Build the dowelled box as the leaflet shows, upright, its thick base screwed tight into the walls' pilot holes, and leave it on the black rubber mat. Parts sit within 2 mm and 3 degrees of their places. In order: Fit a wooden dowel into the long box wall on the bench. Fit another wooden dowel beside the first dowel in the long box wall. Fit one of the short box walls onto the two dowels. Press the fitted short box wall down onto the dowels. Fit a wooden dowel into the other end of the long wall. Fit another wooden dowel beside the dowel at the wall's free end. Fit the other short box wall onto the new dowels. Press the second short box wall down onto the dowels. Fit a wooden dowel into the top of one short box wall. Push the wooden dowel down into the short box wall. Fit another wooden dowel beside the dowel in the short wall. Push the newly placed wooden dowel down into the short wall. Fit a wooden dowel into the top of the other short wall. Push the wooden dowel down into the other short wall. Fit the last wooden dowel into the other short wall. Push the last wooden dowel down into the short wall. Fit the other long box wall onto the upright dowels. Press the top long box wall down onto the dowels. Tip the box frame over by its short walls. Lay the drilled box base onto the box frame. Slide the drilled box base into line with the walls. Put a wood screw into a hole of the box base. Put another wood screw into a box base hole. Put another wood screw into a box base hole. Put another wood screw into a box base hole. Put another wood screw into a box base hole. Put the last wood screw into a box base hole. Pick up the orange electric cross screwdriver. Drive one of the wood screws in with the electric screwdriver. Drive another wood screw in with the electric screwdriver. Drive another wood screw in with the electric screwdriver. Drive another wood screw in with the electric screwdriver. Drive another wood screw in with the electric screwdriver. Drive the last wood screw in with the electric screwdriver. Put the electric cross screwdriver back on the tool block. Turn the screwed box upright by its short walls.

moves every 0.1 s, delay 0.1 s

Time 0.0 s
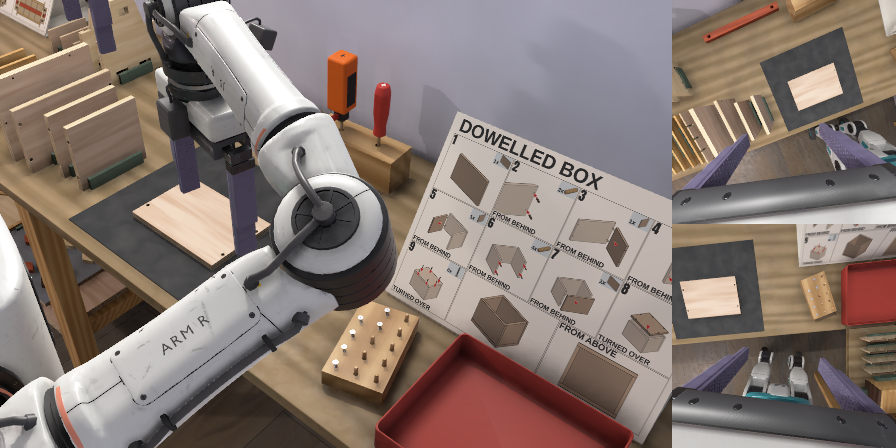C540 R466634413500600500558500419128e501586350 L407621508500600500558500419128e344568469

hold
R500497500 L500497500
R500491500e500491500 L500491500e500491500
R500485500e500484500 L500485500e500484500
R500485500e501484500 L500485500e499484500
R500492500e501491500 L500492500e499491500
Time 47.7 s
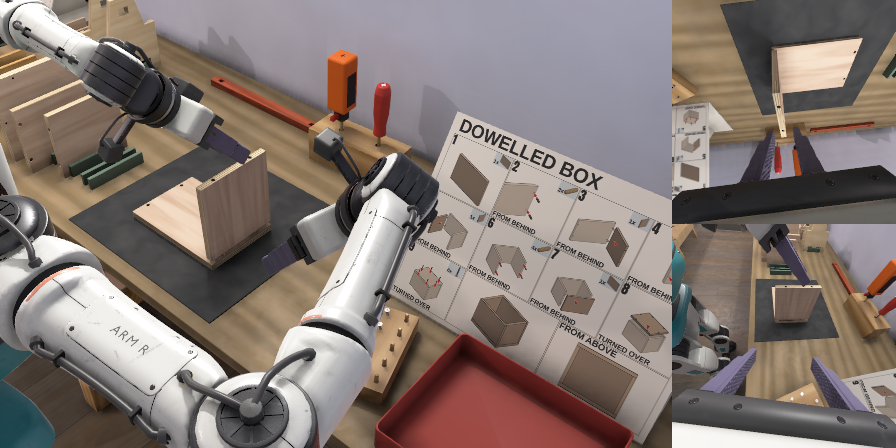C540 R491656425462576552580500560100e488609321 L463651475541577550421503561033e378604490

R484495524493497494500 L478496512489486498500
R479492535489495491500 L473495514489486498500
R476490541487494490500 L469495517488485498500
R475489543487494489500e527485572 L466495518488485498500e473500518
R476490543487495489500e519480577 L464495519489486498500e466490520
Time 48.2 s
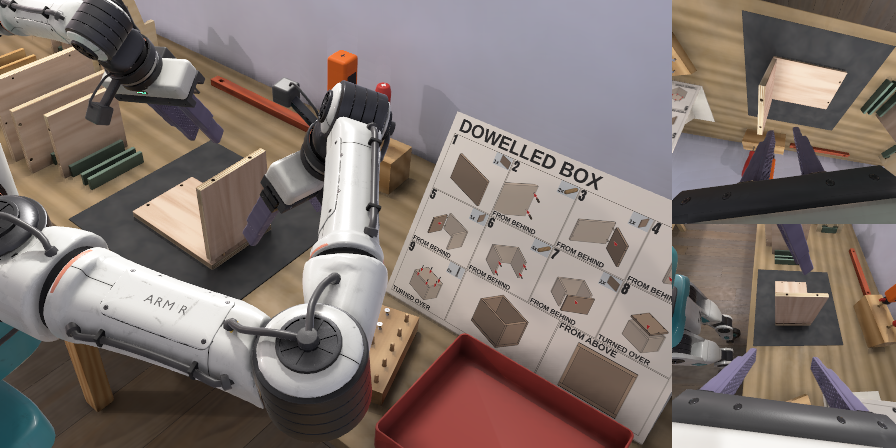C540 R483653438468588536575500566100e499607340 L450648482532585541408517536033e369606497

R476492543488495488500e510478581 L463494519489486498500e463490518
R475496543488495487500e500478582 L463494519488486498500e461490516
R475502542488495487500e490480581 L463494519488486498500e459494515
R476508539488495487500e481483576 L463494519489486498500e461498513
R479511533491495489500 L463495519488486499500e461504510
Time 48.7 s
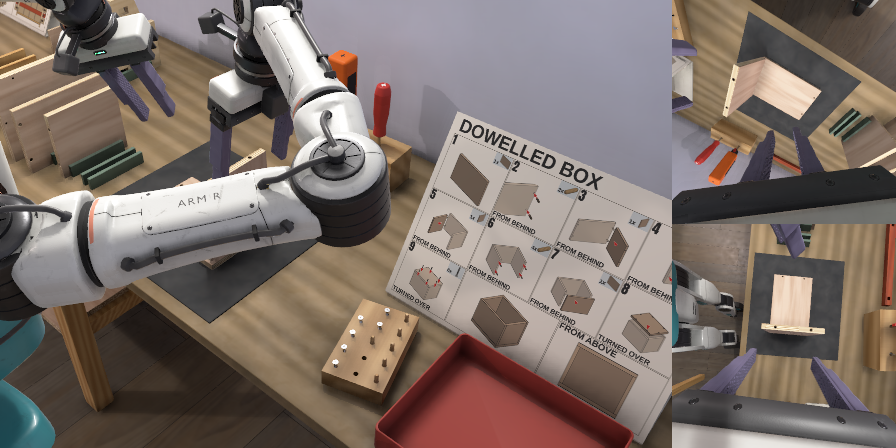C540 R471650459485598514570500572100e502595384 L432645491527591531404526509033e348602507

R483511525494496492500 L464494518488486499500
R491507513497498495500 L466493517489486499500
R497502504 L468493516489486498500
L470494516489485498500
L471495516489486498500
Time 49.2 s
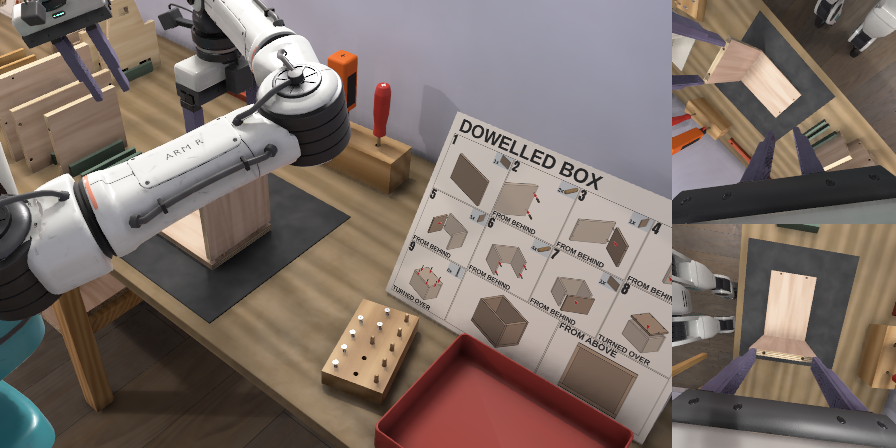C540 R462654473501600499565500576100e494592405 L413642501525595518407528477033e327605511

L472494515488486498500
L473494514488486498500
L475494513489486498500
L476494513489486498500
L476494513489486498500
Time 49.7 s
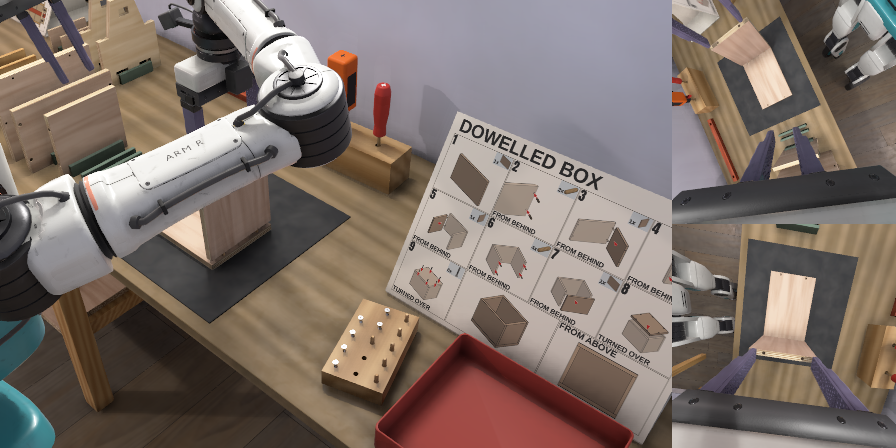C540 R462654473500600500565500576100e494592404 L396638509527596502420524445033e311607510

L477494513489486498500
L477494512489486498500
L478494512488486498500
L478494512488486498500
L478494512489486498500
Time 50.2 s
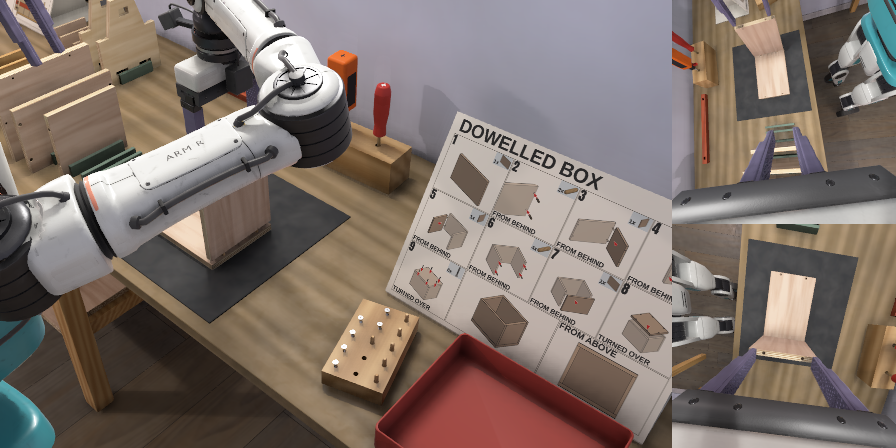C540 R462654473500600500565500576100e494592404 L383635516533594489439512422033e298609506

L480495511490487498500e480498492
L483496510492489498500
L490497506495493499500
hold
hold
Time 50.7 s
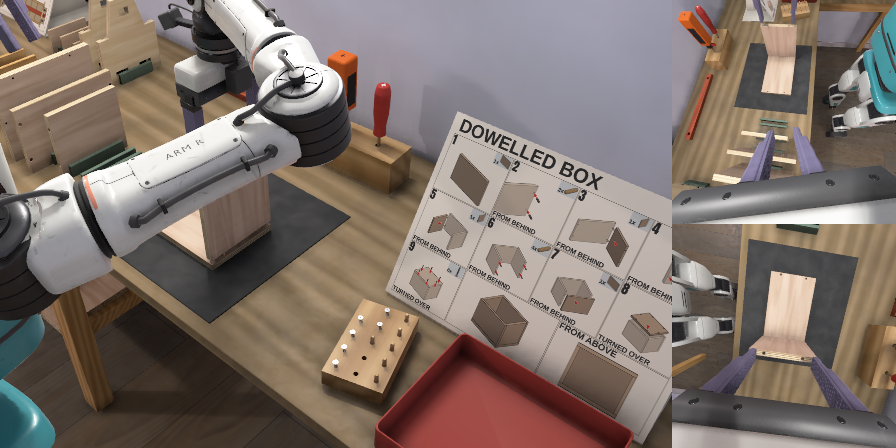C540 R462654473500600500565500576100e494592404 L374632521540590481457500409033e290609503

hold
hold
hold
hold
R500508500
R500515500
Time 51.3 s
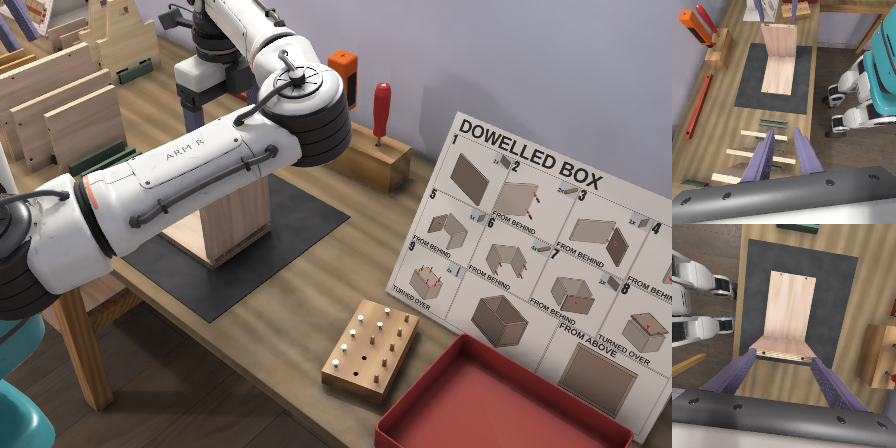C540 R462654473500600500565500576100e494592404 L374632521539590481458500409033e290609503

R500517499
R500516499500501501500
R500519499
R500524499498501501500
R500524499495501503500
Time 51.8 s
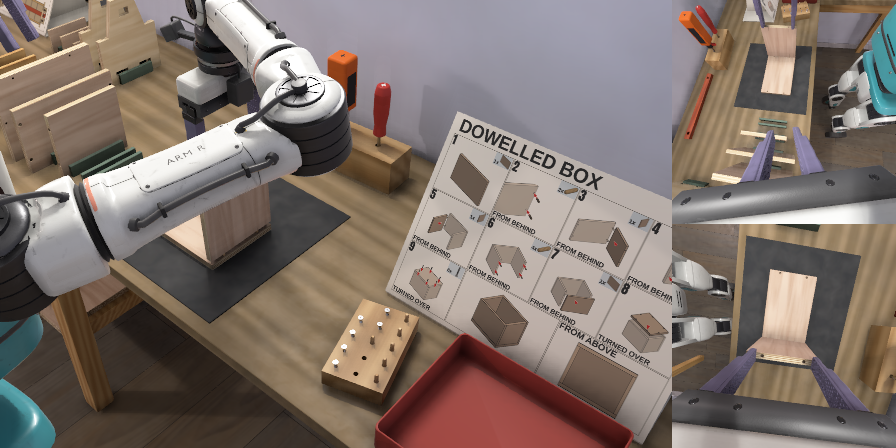C540 R462659473500600501565499576101e494595404 L373632521540590482458500409033e290608503

R500523498493501505500
R498522497494500505500
R498522496496500503500
R498522496501500499500
R498522496506500495500
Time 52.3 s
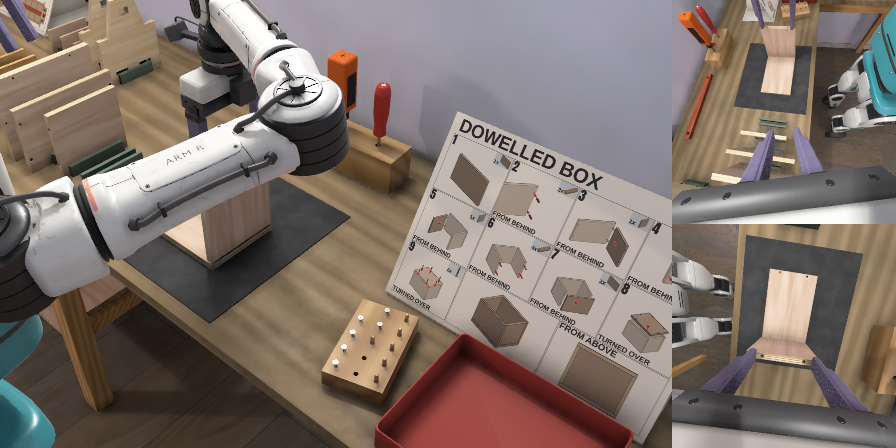C540 R462659473500600500565500576100e494596406 L373632521540590482458500409033e290609503

R500522499505500496500
hold
R502522501496501503500
R502522501492501507500e496510511
R500521498493501505500e498508506
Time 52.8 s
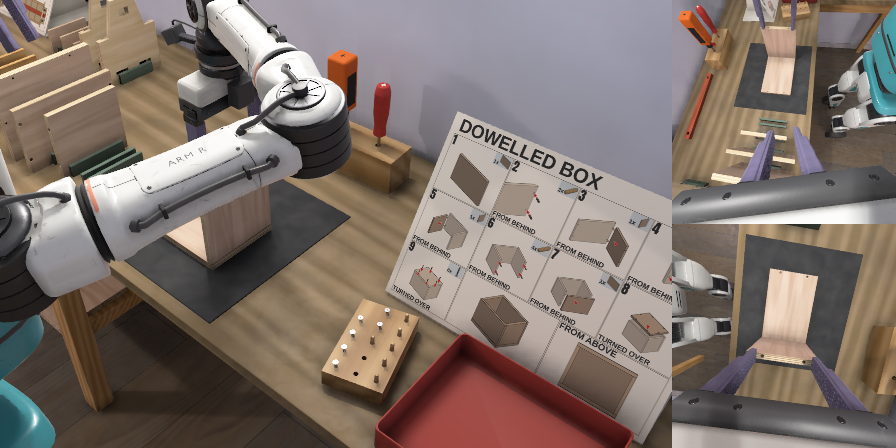C540 R462660473500600501565500576100e494596405 L373632521540590482458500409033e290609503

Re500507502
R499522496498500501500
R499521496500499500500
R500521498500499500500
R500519498
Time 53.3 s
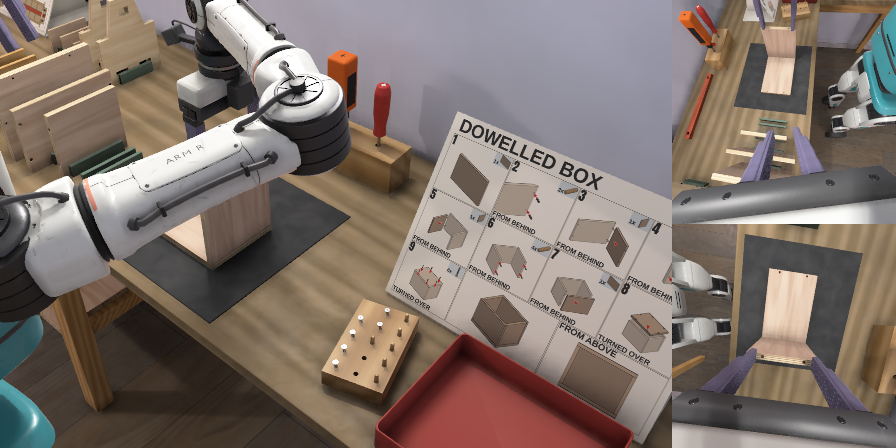C540 R462660473500600501565500576100e494595405 L373632521540590482458500409033e290609503

R500513498
R500506498
R500504498
hold
hold
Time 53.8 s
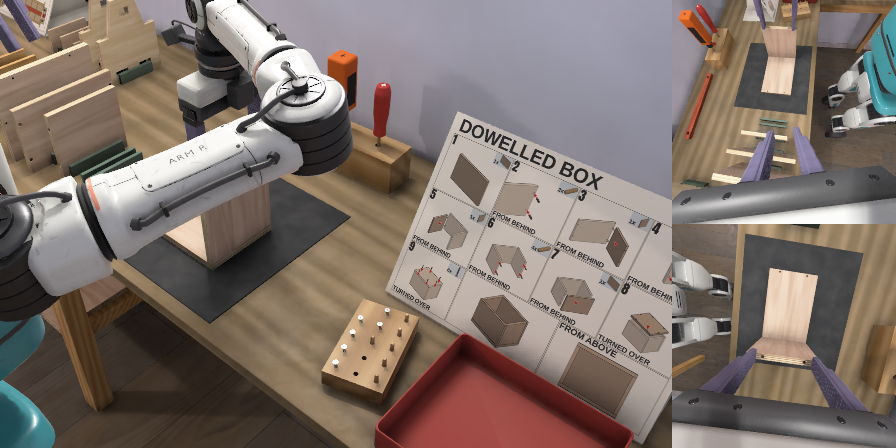C540 R462660473500600500565500576100e494595405 L374632521539590481458500409033e290609503

hold
hold
R500491499499500500460
R503481496499500500460
R514486485500500500460
R526503471
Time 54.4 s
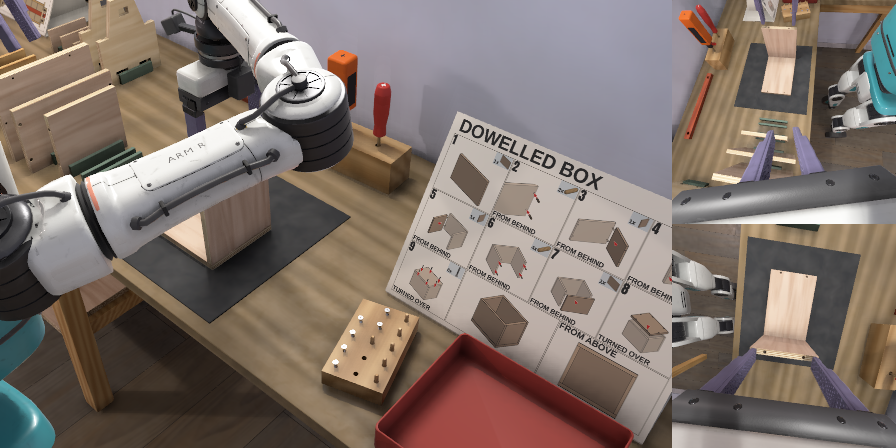C540 R463655471500600500565500576100e494593404 L374632521539590481458500409033e290609503

R532513466500500501460e517507460
R532517465499500501460e514507460
R531518465499499500460
R531519466500499500460
R532519466500500500460
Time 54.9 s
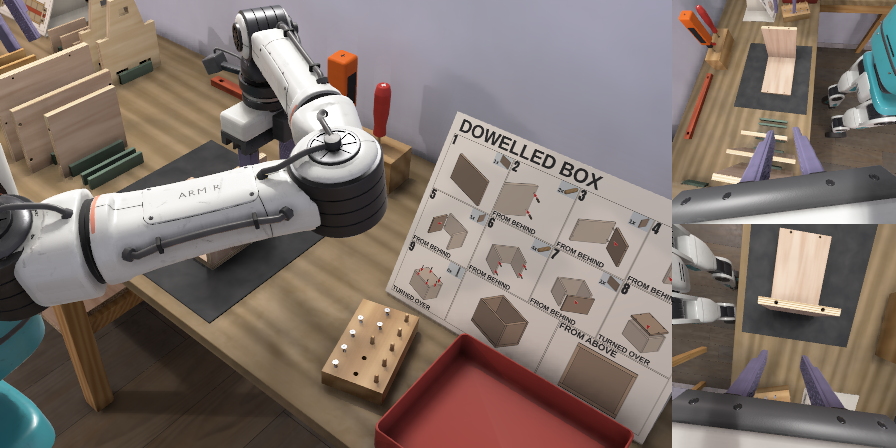C540 R480663453499600500564501576055e502597384 L374632521539590481458500409033e290609503

R532519465499500500474
R531519465
R532518466500499499500
R532518466
R532519466e495506468
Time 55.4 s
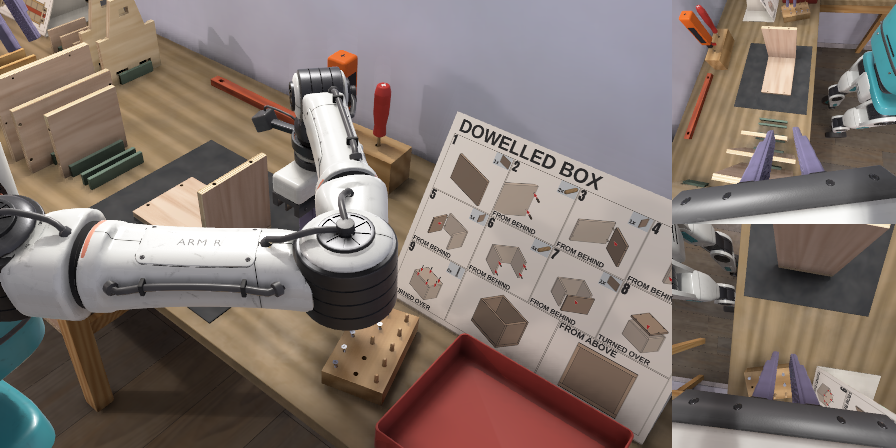C540 R498673434499600500564500577020e504604361 L374632521539590481458500409033e290609503

R532520467e494505470
R530519468500499500500e493505472
R526517472
R520513479
R511507489500500499500
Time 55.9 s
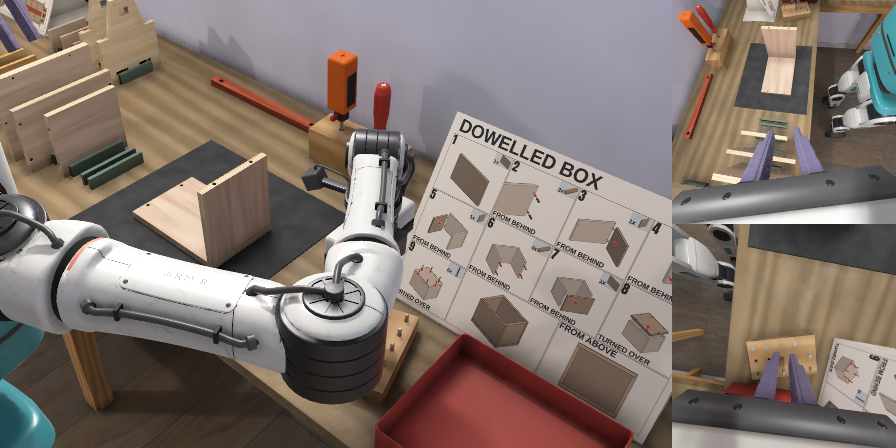C540 R514683418499600500563501578018e501607345 L374632521539590481458500409033e290608503

R504502496
hold
hold
hold
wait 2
R500509501
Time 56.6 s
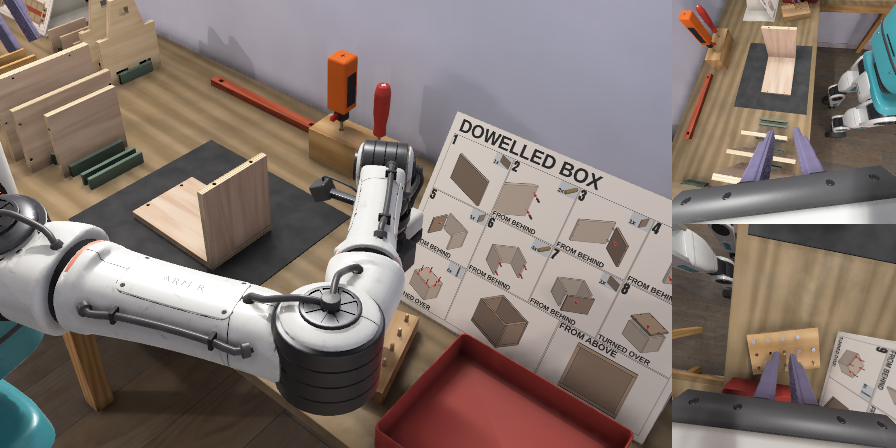C540 R516684416500600500563500578018e500608343 L374632521539590481458500409033e290608503

R500518502
R500519501
R500515500
R500509500
hold
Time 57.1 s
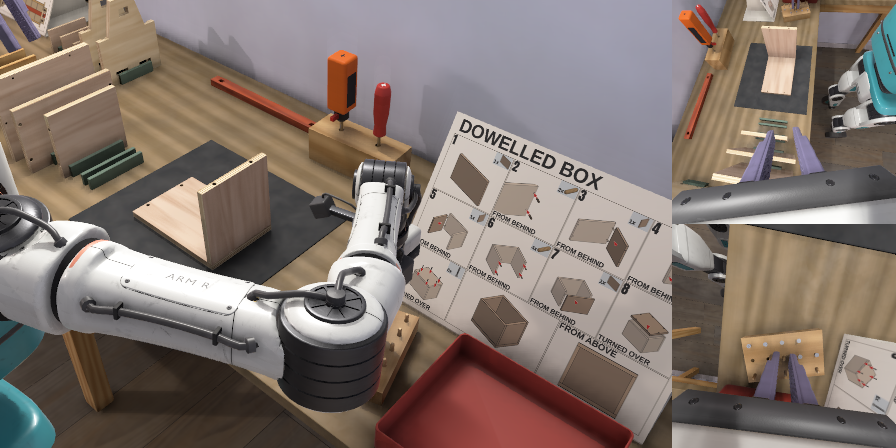C540 R515692416500600500563500578018e500609344 L374632521539590481458500409033e290608503

R500500500
hold
R500500500500500500482
R500500500
hold
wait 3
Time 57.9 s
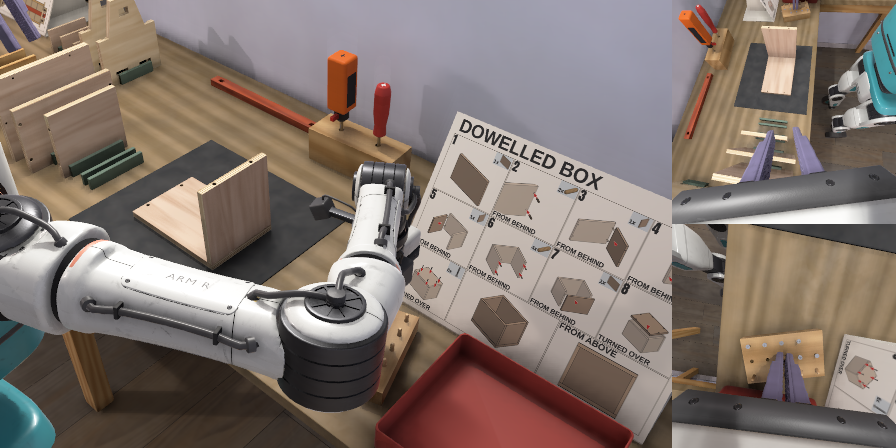C540 R515692416500600500563500578005e500609344 L374632521539590481458500409033e290608503

hold
hold
R500488500
R499475502
R490468511
R481466521500500501500
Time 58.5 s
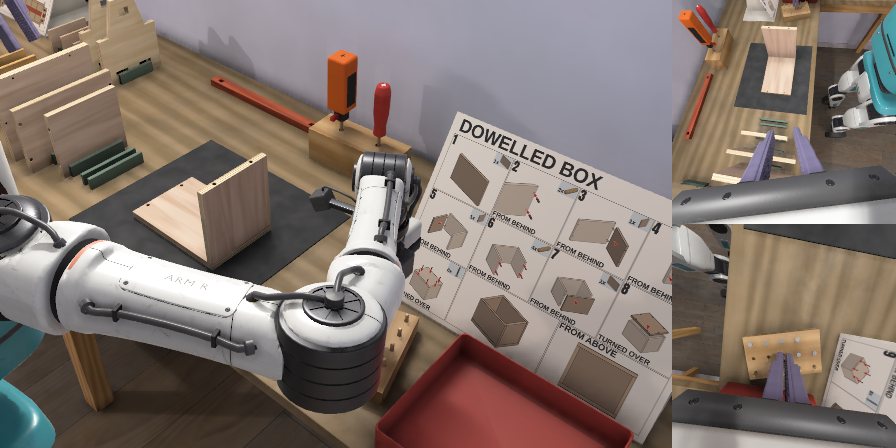C540 R515686417500600500563500578004e500608344 L374632521539590481458500409033e290608503

R475467529
R470469533e507489530
R469471535500500501500e506485533
R469472535
R468474535
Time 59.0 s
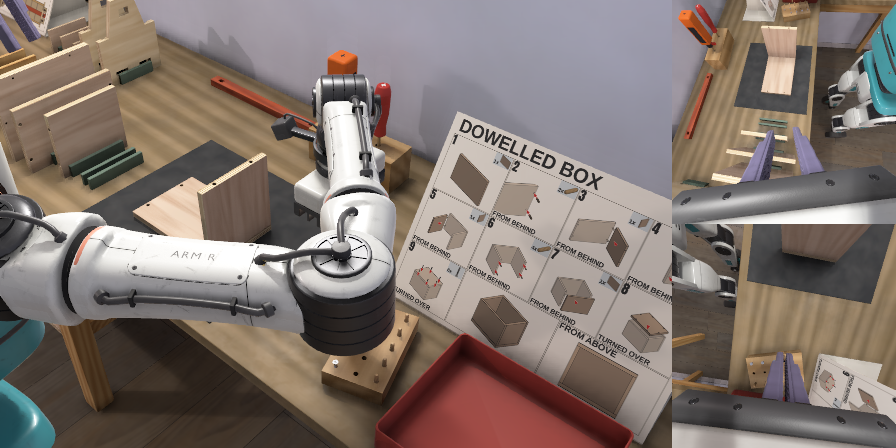C540 R502669432499600500563500578004e503603356 L374632521539590481458500409033e290609503

R467475536
R467477537
R467478538
R466481538
R465484539e489487543
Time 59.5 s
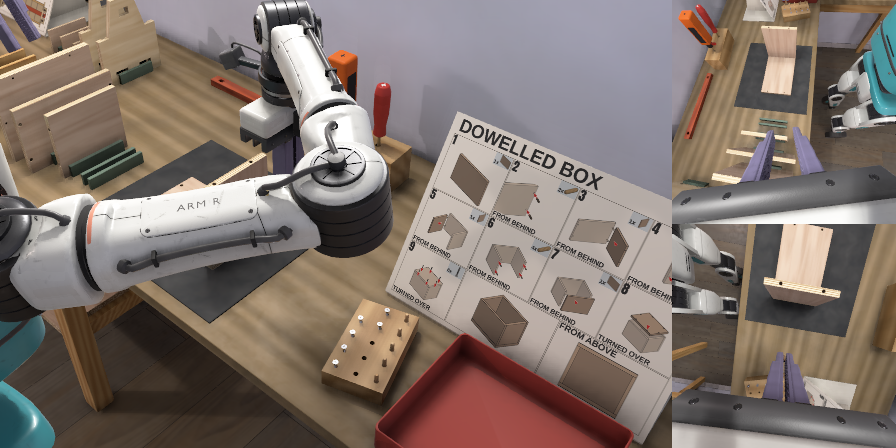C540 R484656452499600500563501578004e503596379 L374632521539590481458500409033e290609503

R465488540e485486544
R464492540e482489544
R464498541e479495544
R465504541e477499542
R466512540e475502540
